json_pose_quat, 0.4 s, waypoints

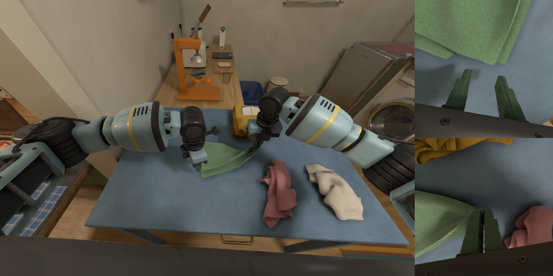R 560 -179 881, 0 -1 -100, 3 -100 1, 5. L 468 60 867, 1 0 -100, -92 -40 -1, 34. Base. Head 3 48. Camera 182 4 1333, 67 3 -74, 5 -100 0
{"right": {"position": [0.560, -0.179, 0.881], "rotation": [0.003, 1.000, 0.013, 0.000], "gripper": 0.005}, "left": {"position": [0.468, 0.060, 0.867], "rotation": [0.006, -0.837, 0.547, -0.005], "gripper": 0.034}, "base": [0.000, 0.000, 0.000], "head": [0.052, 0.838]}

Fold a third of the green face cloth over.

{"right": {"gripper": 0.007}, "left": {"position": [0.466, 0.051, 0.858], "rotation": [0.099, -0.815, 0.567, -0.071], "gripper": 0.037}}
